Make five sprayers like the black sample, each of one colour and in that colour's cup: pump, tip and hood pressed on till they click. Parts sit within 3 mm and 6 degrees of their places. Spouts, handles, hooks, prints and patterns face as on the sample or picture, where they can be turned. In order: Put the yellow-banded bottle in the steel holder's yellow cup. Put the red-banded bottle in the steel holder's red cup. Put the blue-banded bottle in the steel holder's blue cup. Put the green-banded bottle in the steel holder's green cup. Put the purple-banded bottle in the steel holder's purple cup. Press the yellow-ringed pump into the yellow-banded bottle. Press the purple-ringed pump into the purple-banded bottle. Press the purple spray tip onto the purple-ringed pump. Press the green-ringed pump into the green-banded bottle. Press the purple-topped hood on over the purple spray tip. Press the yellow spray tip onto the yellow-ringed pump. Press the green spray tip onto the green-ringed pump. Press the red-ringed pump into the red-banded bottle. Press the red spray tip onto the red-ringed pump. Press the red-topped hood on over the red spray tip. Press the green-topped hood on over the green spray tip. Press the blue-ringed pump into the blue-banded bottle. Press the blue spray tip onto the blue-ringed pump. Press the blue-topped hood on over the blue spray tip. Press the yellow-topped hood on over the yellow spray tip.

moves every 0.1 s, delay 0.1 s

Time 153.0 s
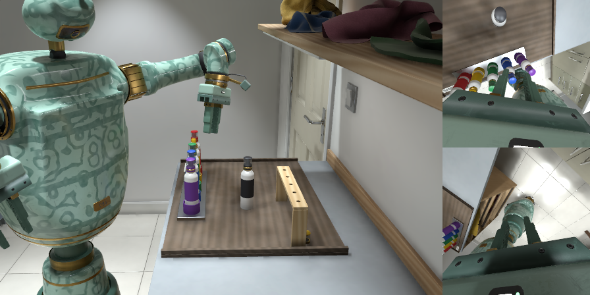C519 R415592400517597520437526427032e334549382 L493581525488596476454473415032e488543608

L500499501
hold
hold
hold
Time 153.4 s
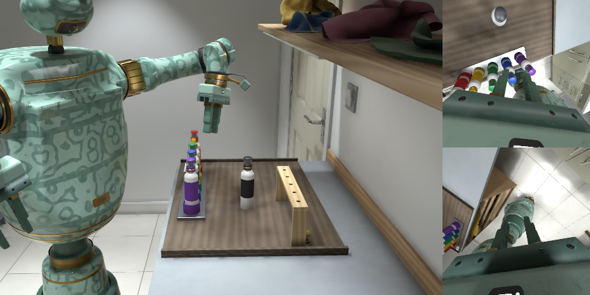C519 R415592400517597520437526427032e334547382 L493581525488596476454473415032e488541609

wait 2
B500500504
B499499510
B499499517
B499498522
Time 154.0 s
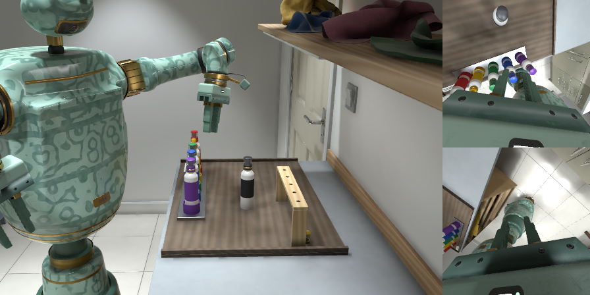C519 R417591400517597520438526426032e336547382 L493581527489596476455473415032e486541610

B499498528
B499497534
B498497540
B498497545
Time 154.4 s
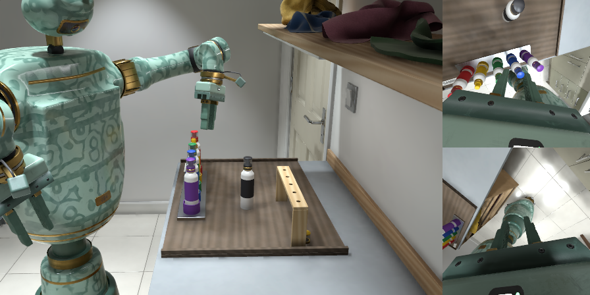C519 R425591402515597522444526421032e346547377 L490581535491596475463473411032e477541617

B498496550
B498495555
B497495560
B497495564
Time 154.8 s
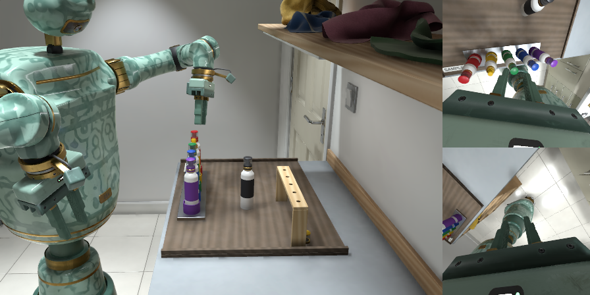C519 R439591408511597523457526414032e365547371 L484581549495596474477473407032e458541628

B497495567
B497495571
B497495574
B497494577
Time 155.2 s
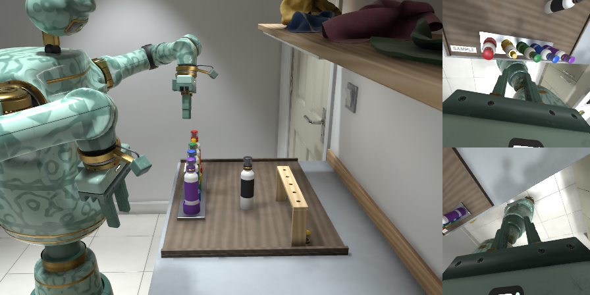C519 R457591419506597525476526407032e392547367 L471581566500596473497473404032e430541638

B497494579
B497494581
B496493582
B496493583
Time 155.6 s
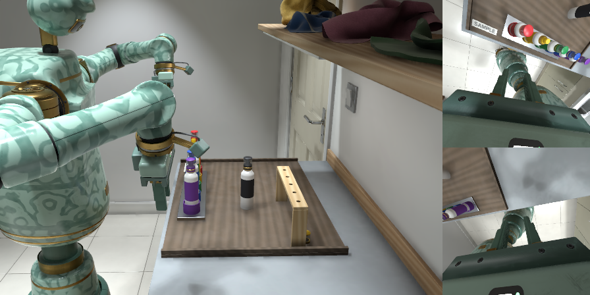C519 R475591436500597526499526403032e424547371 L453581582507596474520473406032e395541643

B497494583
B497494583
B496493583
B496493582
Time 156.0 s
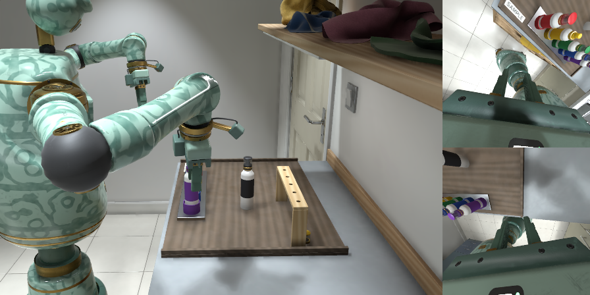C519 R489591459493597525524526406032e456547382 L430581594513596477543473414032e358541638

B497494580
B497494578
B497494575
B497494573
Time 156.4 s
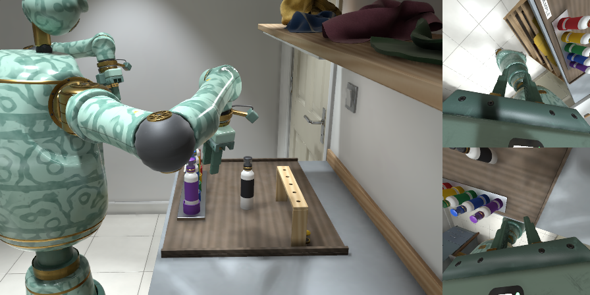C519 R496591483487597523546526415032e483547401 L405581600518596481563473427032e325541624

B497495570
B497495567
B497495562
B498495558
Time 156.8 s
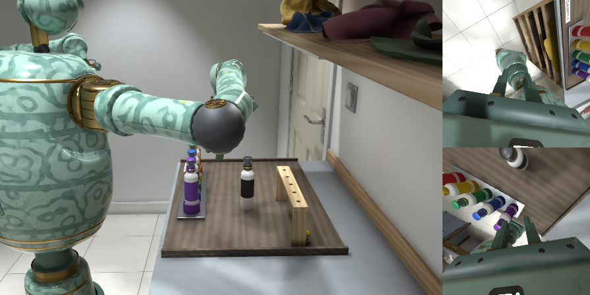C519 R497591505483597519564526427032e503547422 L383581600522596485578473443032e300541606

B498496553
B498497548
B498497543
B498497538
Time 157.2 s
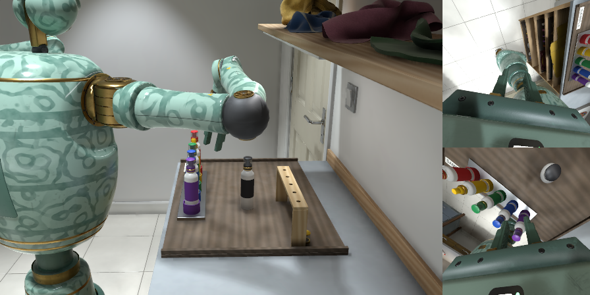C519 R495591520480597517574526438032e514547442 L368581597524596489585473455032e283541589

B499497532
B499498526
B499499521
B499499514
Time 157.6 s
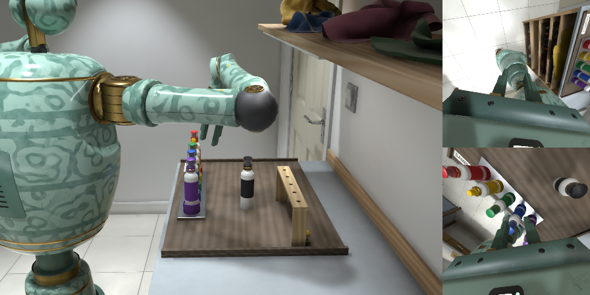C519 R492591532478597514581526447032e519547454 L357581593525596492590473466032e275541577

B500499508
hold
hold
hold
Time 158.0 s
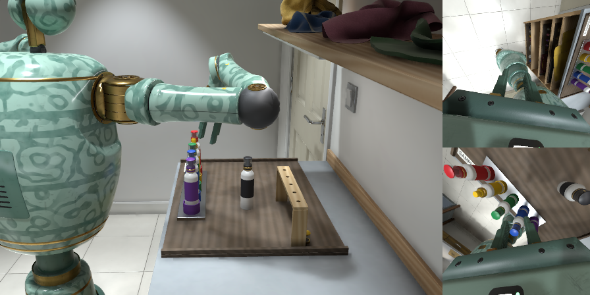C519 R491591535478597513582526449032e521547458 L354581591526596492591473468032e273541573

hold
hold
hold
R499500492499500501500
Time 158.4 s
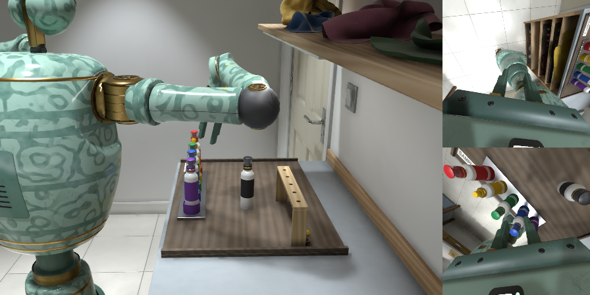C519 R491591535478597514582526449032e521547458 L354581592526596492591473468032e273541573

R500500482497500503500
R510500470495503505500
R524501462493506506500
R539501461491509506500
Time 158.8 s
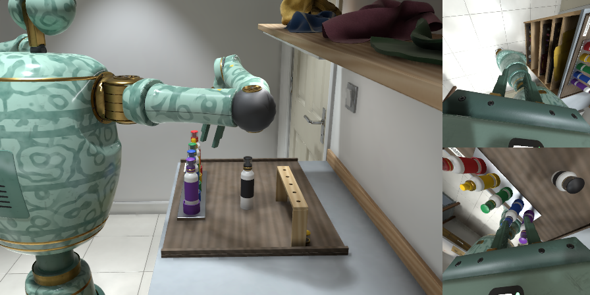C519 R494592525473596509579528445032e518547451 L354581592526596492591473468032e273541573

R549501465491511506500
R556501470491513504500e493494490
R559501473491513503500e499496499
R560502475492513503500e504495507
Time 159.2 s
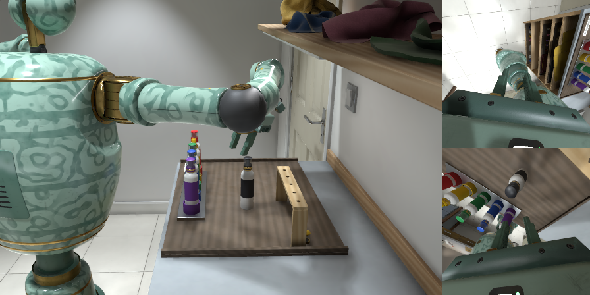C519 R516592510466594502566525429032e512544440 L354581592526596492591473468032e273541573

R561504477492513502500e507495512
R560509476491513502500e510498517
R558514474490512502500
R552524472490511503500
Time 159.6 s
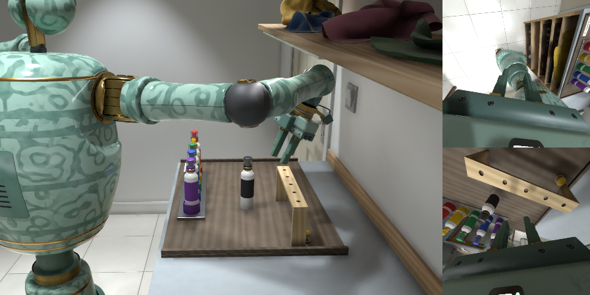C519 R542595499461592498549518415032e515543445 L354581592526596492591473468032e273541573

R545534470489510503500
R532543469489507504500
R520550470489505505500
R508552473491502504500
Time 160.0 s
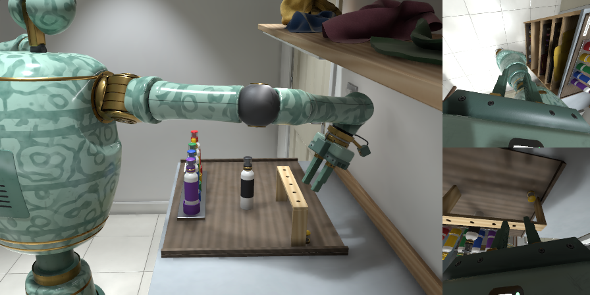C519 R559611486454588489536508407032e521547457 L354581592526596492591473468032e273541573

R499549478493500503500
R496536484495500502500
R496522491497500502500
R498510496
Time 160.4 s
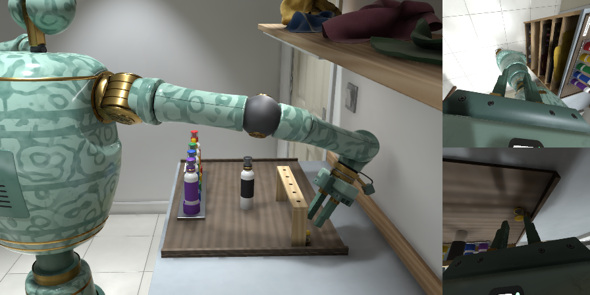C519 R559629477449584482535501406032e523555466 L354581592526596492591473468032e273541573

hold
hold
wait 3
R500500501
hold
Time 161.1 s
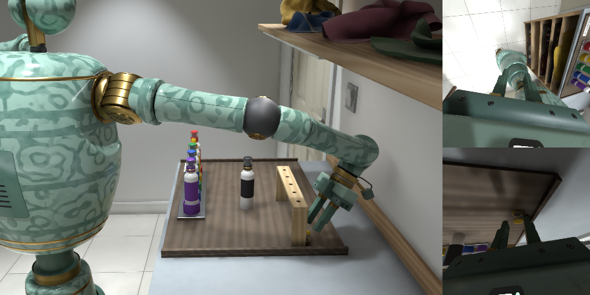C519 R558630477448584481535500406032e523556467 L354581592526596492591473468032e273541573

hold
hold
R497504496499499499500
R494510493
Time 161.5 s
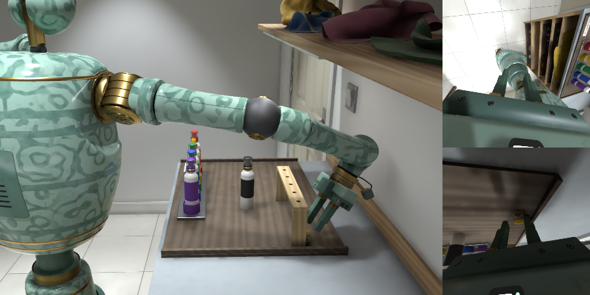C519 R558631477449584481535500406032e523556468 L354581592526596492591473468032e273541573

R492511494499500499500
R493510496
R495508497
R496506498
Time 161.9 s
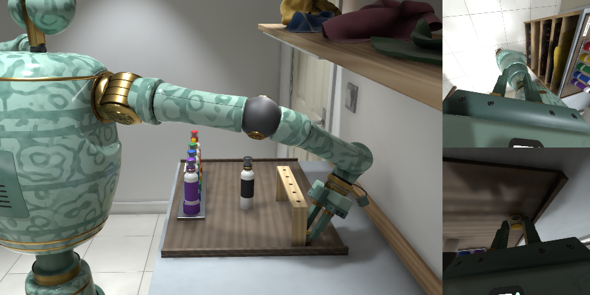C519 R555636474450584479536498407032e522555465 L354581592526596492591473468032e273541573

R498503499
R499501500
hold
hold
R500500500500500500468
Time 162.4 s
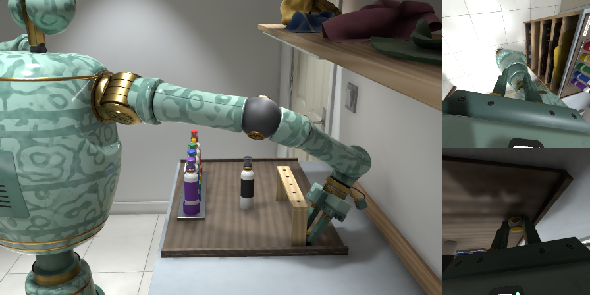C519 R555637474450584479536498407032e522555465 L354581592526596492591473468032e273541573

hold
hold
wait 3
R500498500
R502494501
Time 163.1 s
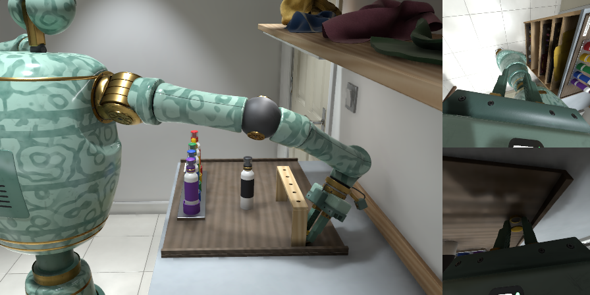C519 R555637474450584479536498407024e522555465 L354581592526596492591473468032e273541573

R505488502
R508476504
R509464507
R509454510
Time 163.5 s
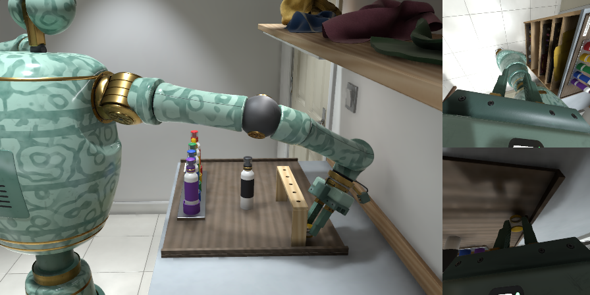C519 R557631475450584479536498407024e522554464 L354581592526596492591473468032e273541573

R507450511
R501457513500501501500
R494466516500503501500
R484468524500507501500
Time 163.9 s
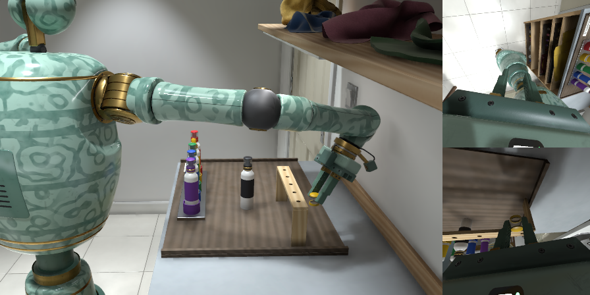C519 R560612481450584480535498406024e522550463 L354581592526596492591473468032e273541573

R475468532500511501500
R467470537500514501500
R462475540500515501500e496498485
R460479541500515501500
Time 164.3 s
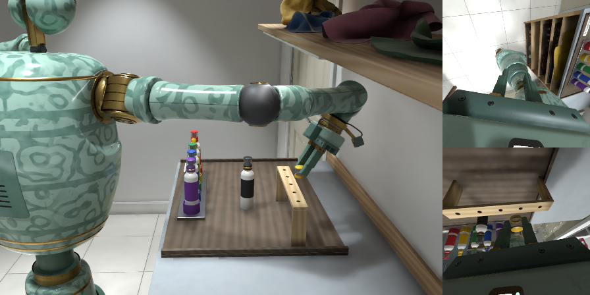C519 R550598494448584488520498402024e521546458 L354581592525596492591473468032e273541573

R460482540500515501500
R459485540500516501500
R459486540500516501500
R458487540501517501500
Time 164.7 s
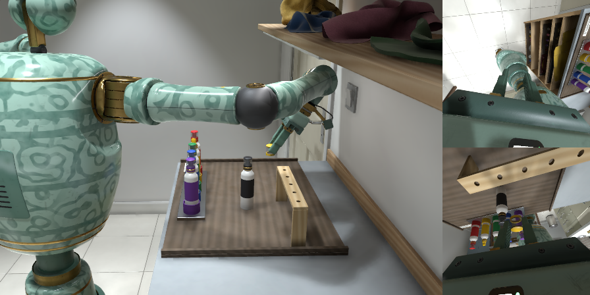C519 R533590512446584499498498400024e519546454 L354581592525596492591473468032e273541573

R457489541501517501500
R457491542501518501500
R456493542501518500500
R455495541501518501500
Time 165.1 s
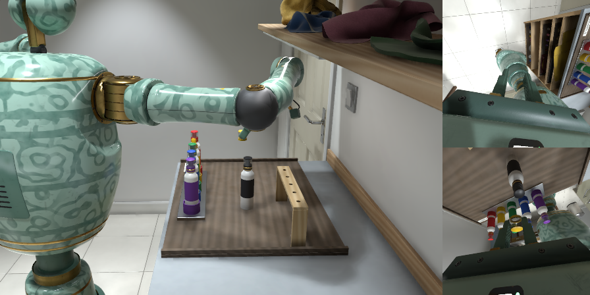C519 R515586530448585513472498404024e519547455 L354581592525596492591473468032e273541573

R455498541501519501500
R456502540500519501500
R457505537501519501500
R460509533501518500500
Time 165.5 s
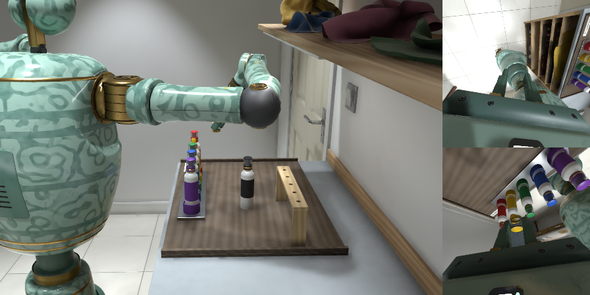C519 R495585548454585527447499415024e522548461 L354581592525596492591473468032e273541573

R466511527501516501500
R476509518501511501500
R485507510501506501500
R493504504500503500500
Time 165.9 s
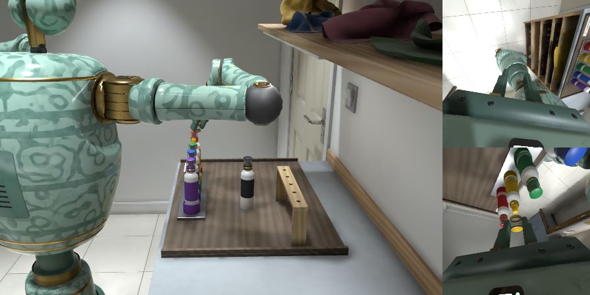C519 R481589560462585537429499429024e524549470 L354581592525596492591473468032e273541573

R498501501
hold
hold
R499506502
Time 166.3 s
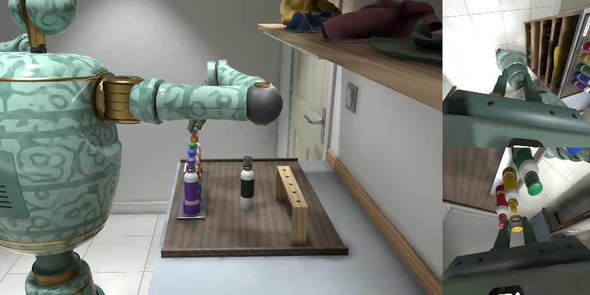C519 R479590561463585538428499431024e524549472 L354581592526596492591473468032e273541573

R498513503501500501500
R499515502
R500514500
R500512500
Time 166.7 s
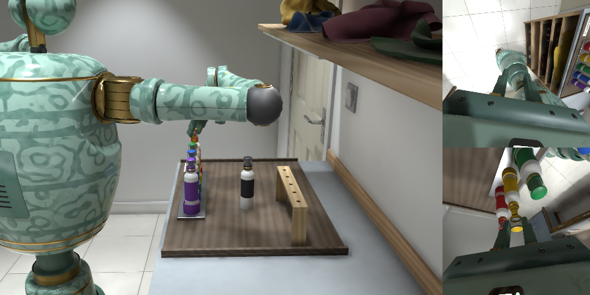C519 R479595562462584539428499431024e524550472 L354581592526596492591473468032e273541573

R500510500
R500508500
R500507500
R499507500
